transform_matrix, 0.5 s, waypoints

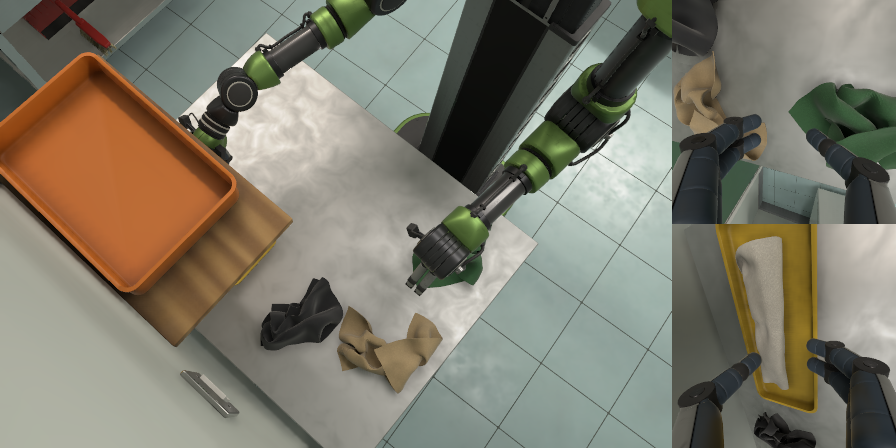R 573 -317 930, 39 3 -92, -92 1 -39, 49, tips 0 -34 146, 12 33 147, -12 33 147. L 416 182 912, 25 0 -97, -97 1 -25, 49, tips 0 33 146, 12 -33 147, -12 -33 147. Base. Camera 729 210 2141, -21 -19 -96, -66 75 0
right matrix: 0.002 -0.920 0.391 0.573 -1.000 0.010 0.030 -0.317 -0.032 -0.391 -0.920 0.930; gripper: 0.049; thumb: 0.000 -0.034 0.146; index: 0.012 0.033 0.147; middle: -0.012 0.033 0.147
left matrix: -0.008 -0.967 0.255 0.416 -1.000 0.008 -0.001 0.182 -0.001 -0.255 -0.967 0.912; gripper: 0.049; thumb: 0.000 0.033 0.146; index: 0.012 -0.033 0.147; middle: -0.012 -0.033 0.147
base: 0.000 0.000 0.000

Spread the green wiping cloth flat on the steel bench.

right matrix: 0.003 -0.967 0.257 0.503 -0.937 0.087 0.338 -0.280 -0.349 -0.242 -0.905 0.951; gripper: 0.033; thumb: 0.000 -0.023 0.144; index: 0.012 0.024 0.145; middle: -0.012 0.024 0.145
left matrix: -0.108 -0.992 0.068 0.401 -0.994 0.108 -0.005 0.186 -0.003 -0.068 -0.998 0.861; gripper: 0.034; thumb: 0.000 0.027 0.146; index: 0.012 -0.026 0.147; middle: -0.012 -0.025 0.147
